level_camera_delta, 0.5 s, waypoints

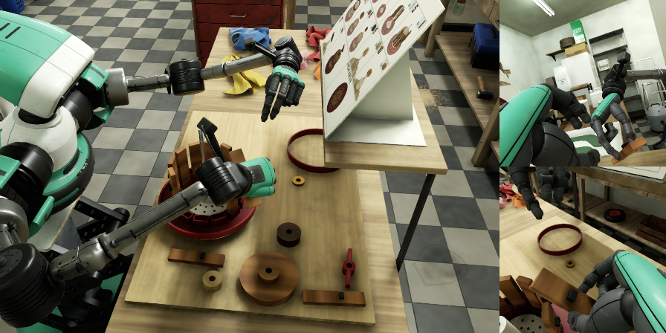R -16 617 666, -26 78 56, 91 0 41, 13, tips 15 29 124, 16 68 125, 6 45 62, -10 42 56, -22 42 51. L 34 528 777, -33 61 -72, -19 70 69, 34, tips 15 -22 124, 23 -71 125, 6 -71 125, -10 -40 66, -21 -39 60. Base. Camera 826, -1 66 75, 100 1 0

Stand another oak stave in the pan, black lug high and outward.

R537470528507532514487t502522493i503479493m500499501r500499500l500500500 L496507486498501499500t500500500i500500500m500500500r500500500l499500499 B500500500
